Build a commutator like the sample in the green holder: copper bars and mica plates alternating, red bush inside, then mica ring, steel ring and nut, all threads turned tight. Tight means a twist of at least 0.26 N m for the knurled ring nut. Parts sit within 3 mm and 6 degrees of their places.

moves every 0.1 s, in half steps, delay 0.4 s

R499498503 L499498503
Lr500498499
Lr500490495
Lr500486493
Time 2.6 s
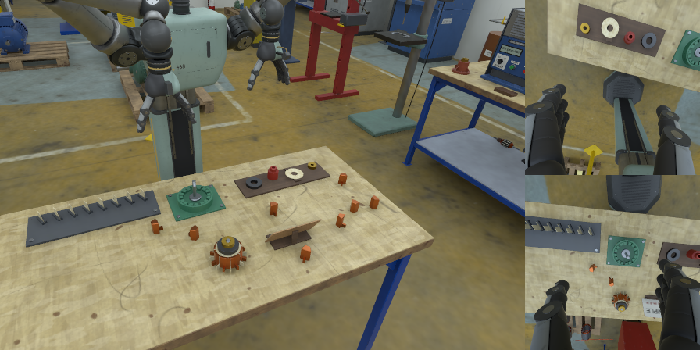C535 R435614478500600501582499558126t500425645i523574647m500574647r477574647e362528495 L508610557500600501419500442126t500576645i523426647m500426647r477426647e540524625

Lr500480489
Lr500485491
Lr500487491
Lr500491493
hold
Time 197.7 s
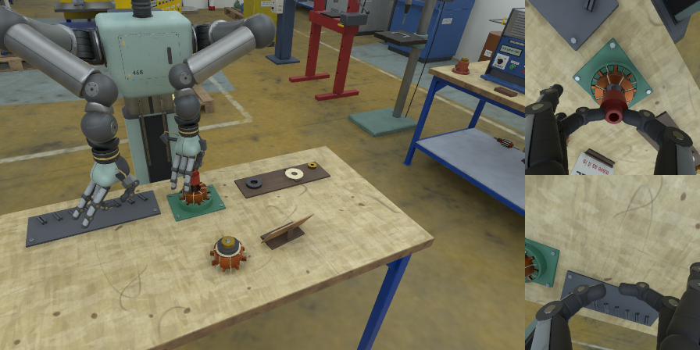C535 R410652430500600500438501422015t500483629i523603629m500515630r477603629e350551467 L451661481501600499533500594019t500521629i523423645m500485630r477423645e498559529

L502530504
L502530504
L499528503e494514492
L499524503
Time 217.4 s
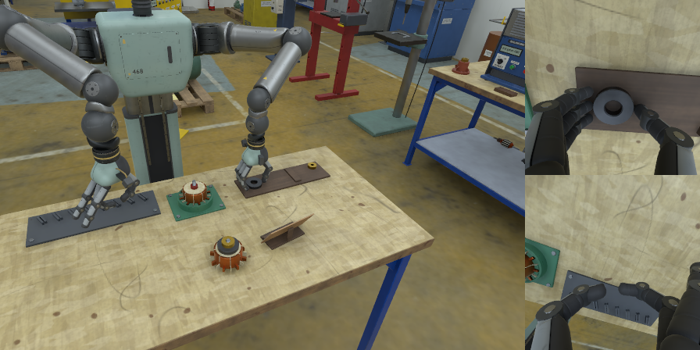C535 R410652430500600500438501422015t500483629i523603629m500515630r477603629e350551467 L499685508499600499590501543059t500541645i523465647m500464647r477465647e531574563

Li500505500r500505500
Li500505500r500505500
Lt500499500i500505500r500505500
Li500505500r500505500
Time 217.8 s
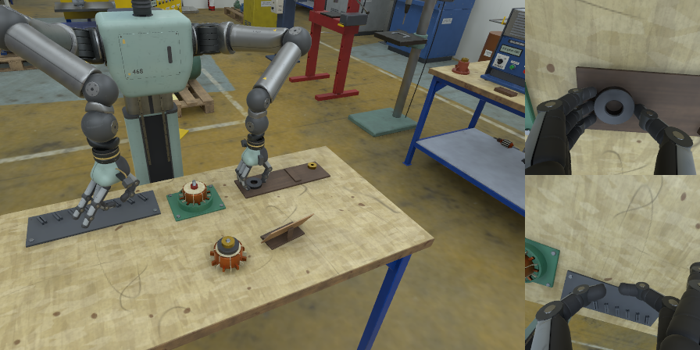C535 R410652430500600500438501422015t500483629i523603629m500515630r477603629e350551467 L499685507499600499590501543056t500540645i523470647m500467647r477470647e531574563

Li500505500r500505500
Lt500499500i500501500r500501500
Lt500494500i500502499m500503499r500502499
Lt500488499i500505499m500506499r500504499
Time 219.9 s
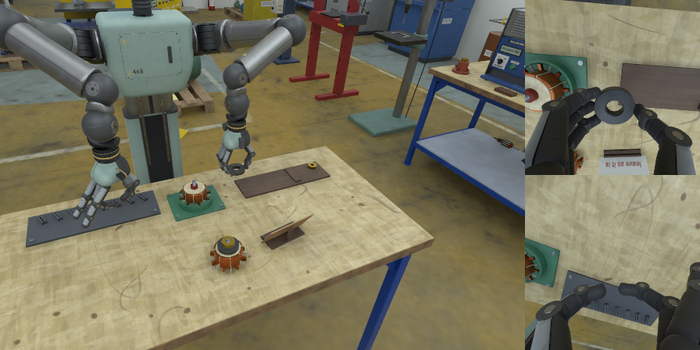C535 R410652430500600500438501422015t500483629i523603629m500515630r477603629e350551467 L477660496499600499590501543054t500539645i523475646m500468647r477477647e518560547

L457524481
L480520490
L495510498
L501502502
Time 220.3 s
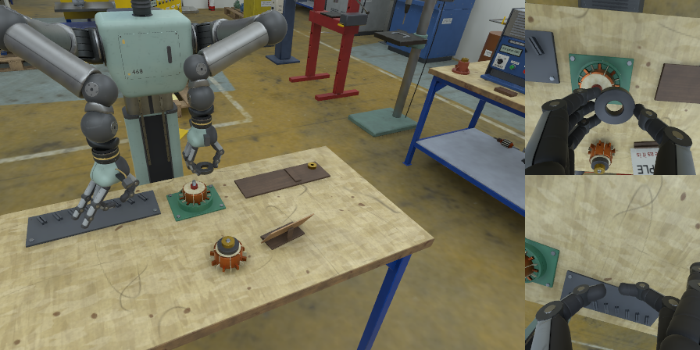C535 R410652429500600500438501422015t500483629i523603629m500515630r477603629e350551467 L455657484499600500590501543054t500539645i523475646m500468647r477477647e503559532

hold
hold
L499498503
hold
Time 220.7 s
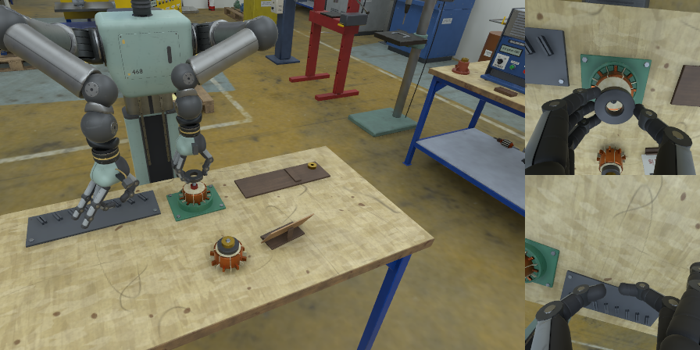C535 R410652430500600500438501422015t500483629i523603629m500515630r477603629e350551467 L451660481499600499590501543054t500539645i523475646m500468647r477477647e500561529

hold
hold
L502496504
hold
L502498504
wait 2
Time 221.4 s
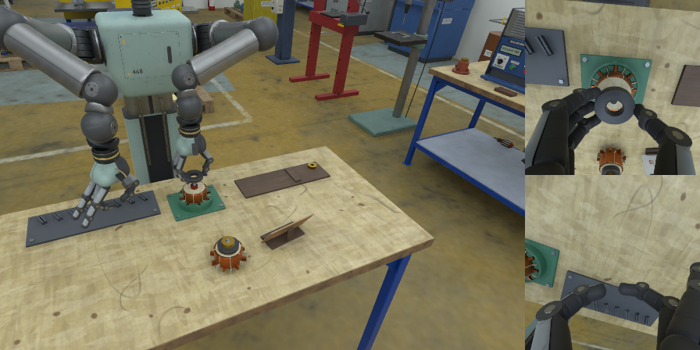C535 R410652430500600500438501422015t500483629i523603629m500515630r477603629e350551467 L451661481499600499590501543054t500539645i523475646m500468647r477477647e500561529

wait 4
L498498501
L498500501501500502500
L498504501
L499510503
L499516503
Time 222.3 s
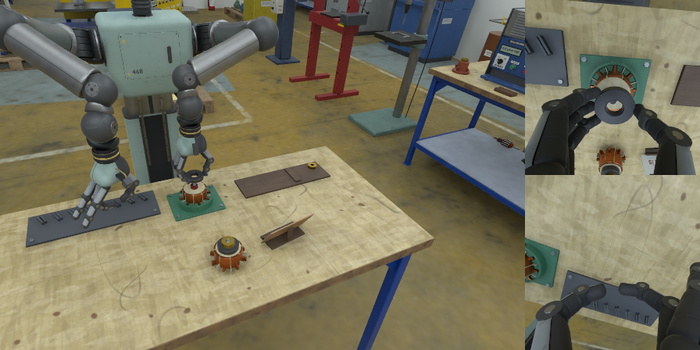C535 R410652430500600500438501422015t500483629i523603629m500515630r477603629e350551467 L451661481499600499590501543054t500539645i523475646m500468647r477477647e500561529

L499520503
L501520502
L501520502
L499518503
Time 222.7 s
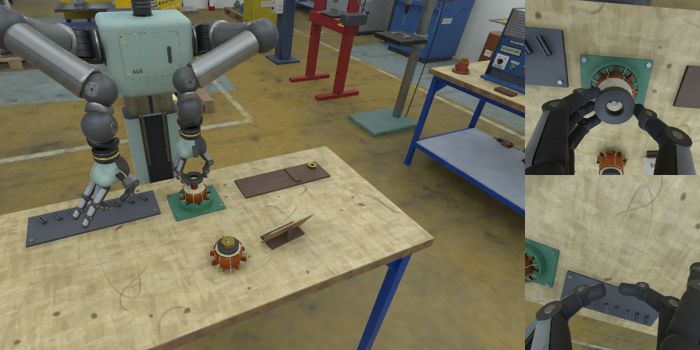C535 R410652430500600500438501422015t500483629i523603629m500515630r477603629e350551467 L450664481498600500590502543054t500539645i523475646m500468647r477477647e500563529

L499512503
L501506502
hold
hold
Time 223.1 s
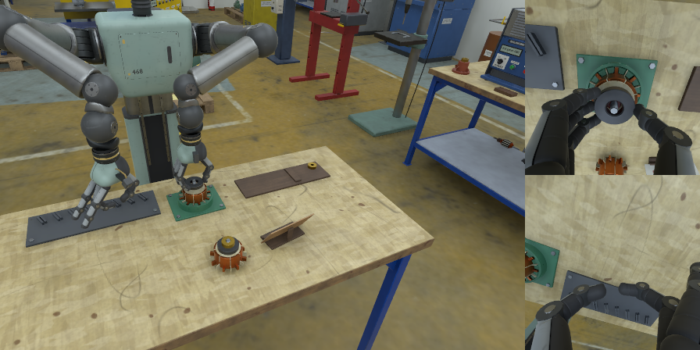C535 R410652430500600500438501422015t500483629i523603629m500515630r477603629e350551467 L450668481498600500590502543054t500539645i523475646m500468647r477477647e500566528

L500498504
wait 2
L499500503t500489498i500505499m500506499r500505498
Lt500496500i500502500m500502500r500502500
Lt500501500i500499500m500499500r500499500
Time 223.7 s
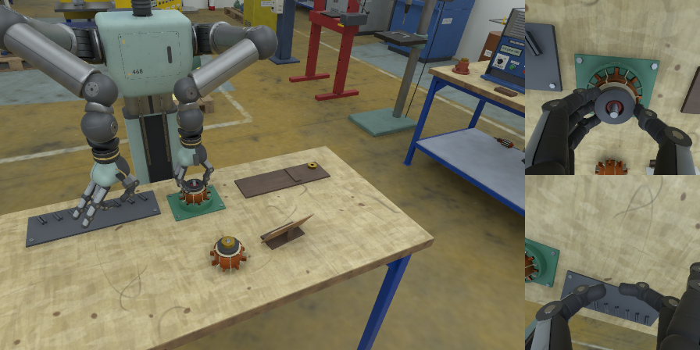C535 R410652430500600500438501422015t500483629i523603629m500515630r477603629e350551467 L451670481498600500590502543054t500539645i523475646m500468647r477477647e500567528

hold
Lt500501500i500499500m500499500r500499500
L501498502t500501500i500499500m500499500r500499500
L501488502t500503500i500497500m500497500r500497500
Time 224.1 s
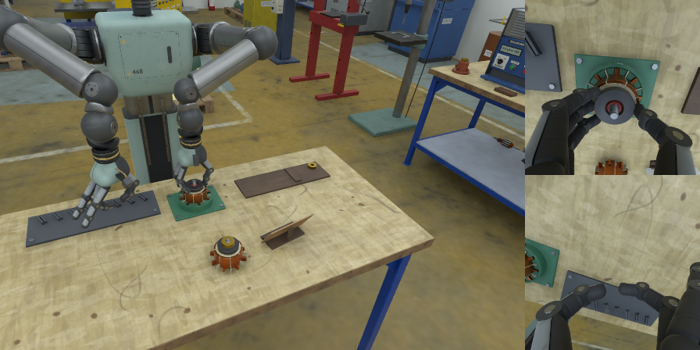C535 R410652430500600500438501422015t500483629i523603629m500515630r477603629e350551467 L450670481498600500590502543057t500541645i523473647m500466647r477475647e500567527

L499472503499500498500t500507500i500491500m500494500r500492500
L499450503501500497500t500509500i500485500m500491500r500485500
L499436503501500497500t500506500r500484500
L502440504t500503500i500491500e495462509
L502452504t500499500e495466509
L502474504e497486504
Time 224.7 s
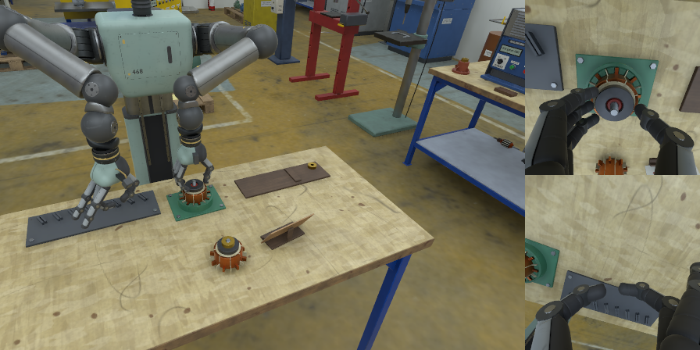C535 R410652430500600500438501422015t500483629i523603629m500515630r477603629e350551467 L450666481499600500590501543064t500544645i523468647m500463647r477471647e500564528

Lt500497500
L501498502
hold
hold
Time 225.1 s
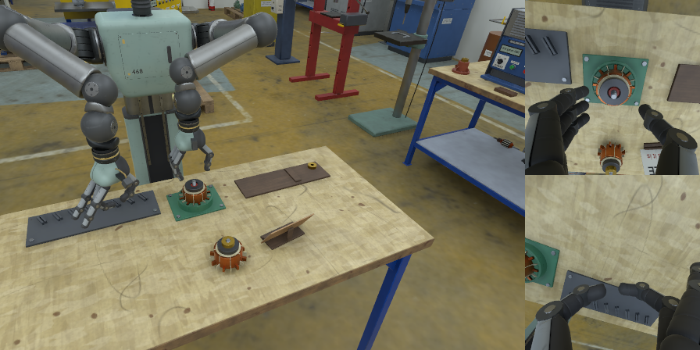C535 R410652430500600500438501422015t500483629i523603629m500515630r477603629e350551467 L450655481500600500590500543074t500548645i523457647m500457647r477457647e499557530

L499498503
Li500499500r500499500
Lt500504502i500491501m500495501r500491501
Lt500511503i500475499m500485502r500477499
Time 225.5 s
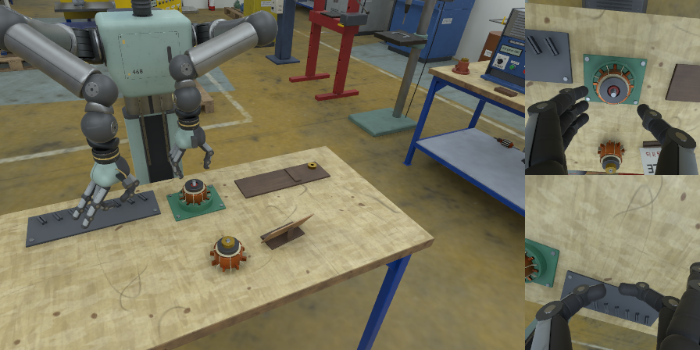C535 R410652430500600500438501422015t500483629i523603629m500515630r477603629e350551467 L450654481500600500590500543071t500546645i523457647m500457647r477457647e500557530

Lt500524501i500453490m500476501r500457492
Lt500523500i500453484m500475499r500452484
Lt500521497i500471488r500470488
Li500486491r500485491
Lt500506498i500492494m500497499r500494494
Lr500492493
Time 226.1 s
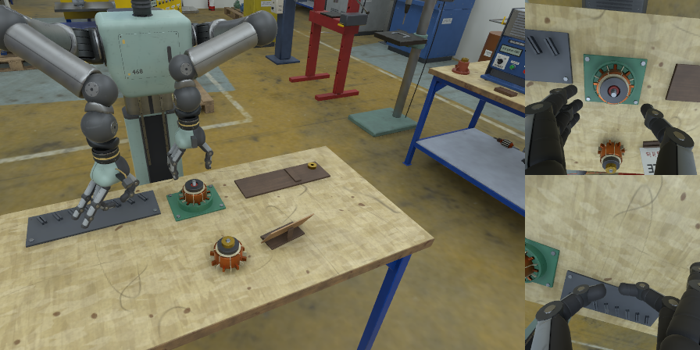C535 R410652430500600500438501422015t500483629i523603629m500515630r477603629e350551467 L451654481500600500590500543105t500560647i523423644m500439649r477425645e499557530

Lt500499500m500501500r500494494
L504488505t500495500m500505500e498482505
L513474509500498500500t500491500m500508500e501464515
L533462522500494500500t500490500m500510500e518466529
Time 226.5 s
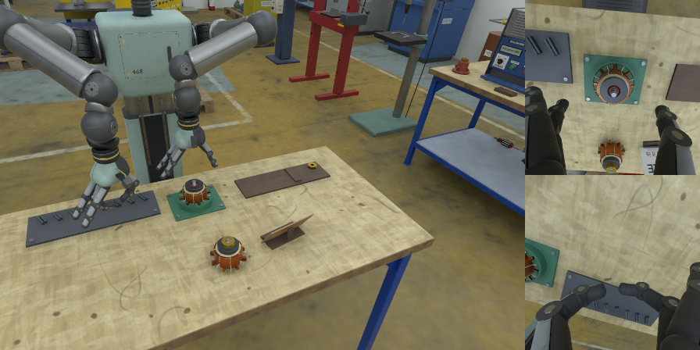C535 R410652430500600500438501422015t500483629i523603629m500515630r477603629e350551467 L450654481500600500590500543126t500575645i523400632m500427647r477403634e499557530

L554458534500492500500t500490499m500510499e539474543
L583470547500490500500t500492499m500510499e561484562
L604486559500486500500t500493499m500510499e574496575
L615496564500484500500t500494500m500510500e580506588
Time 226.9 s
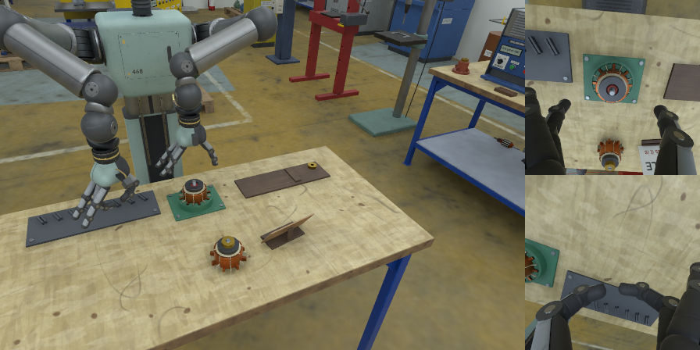C535 R410652430501600500438501422015t500483629i523603629m500515630r477603629e350551467 L453651482500600500590500544118t500569645i523397629m500433647r477402633e501551534

L622498568500484500500t500494500m500511500e574510593
L621498570502484499500t500493500m500512496e565510597
L618498570502482499500t500492500m500512492
L617498568502482499500t500491500m500511488
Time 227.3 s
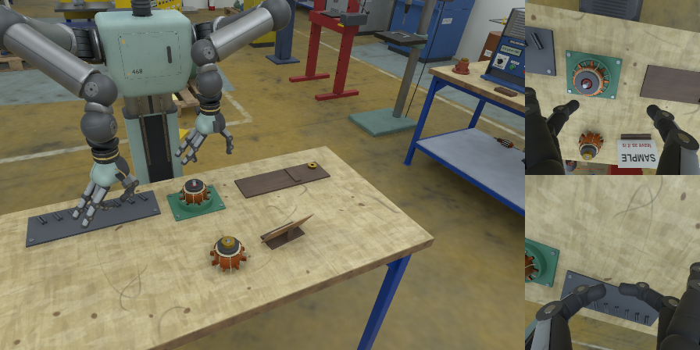C535 R410652430501600500438501422015t500483629i523603629m500515630r477603629e350551467 L471646492500600500586500552096t500559645i523397629m500446646r477402633e517550551

L619502567499484498500t500491498m500510488
L622512568499484498500t500491495m500504493e532528593
L620528569502484499500t500491492m500503496e524532582
L619548567502482499500t500491489e520542575
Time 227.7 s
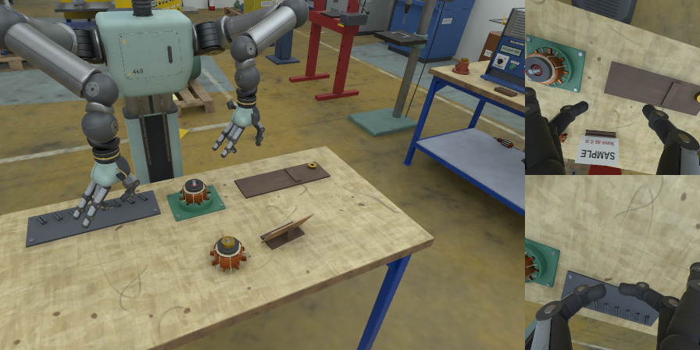C535 R410652430500600500438501422015t500483629i523603629m500515630r477603629e350551467 L497646507499600500578501562074t500552645i523397629m500461641r477402633e530553574

L616566566501482497500t500492489e517554563
L617580568501484497500t500497494
L612586566501484497500t500498496
L597584558501486497500t500498498
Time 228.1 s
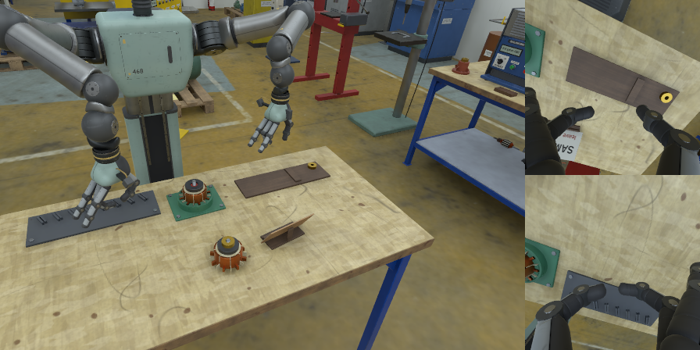C535 R410652430500600500438501422015t500483629i523603629m500515630r477603629e350551467 L524650522499600500570501571055t500541640i523397629m500469631r477402633e536562594

L577572545499490498500t500499501m500502499r500496496e503538512
L549552527499494498500t500498502i500503502m500506498r500497498e503534507
L526534516499496498500t500499499i500500499m500499500r500496496
L509516505i500499499
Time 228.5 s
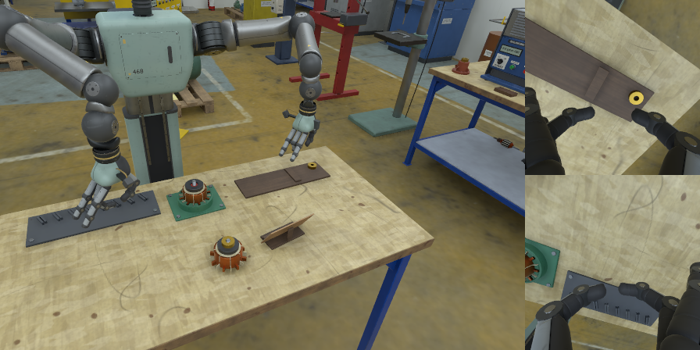C535 R410652430500600500438500422015t500483629i523603629m500515630r477603629e350551467 L549668537499600500560500580048t500535630i523397629m500469631r477402633e538573605

Lm500497501r500497497
hold
L496496502
hold
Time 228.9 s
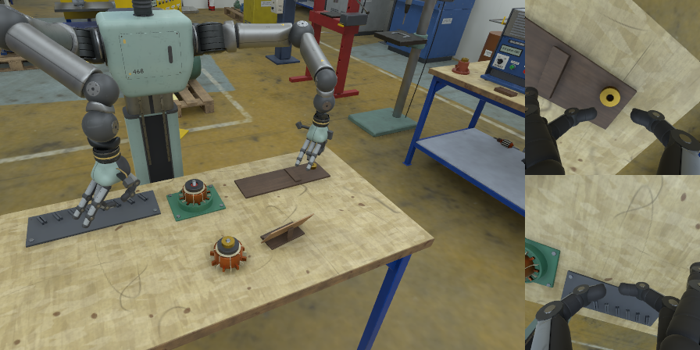C535 R410652430500600500438500422015t500483629i523603629m500515630r477603629e350551467 L559679542499600500557501582044t500533630i523399630m500471630r477400631e539578606

hold
hold
hold
hold
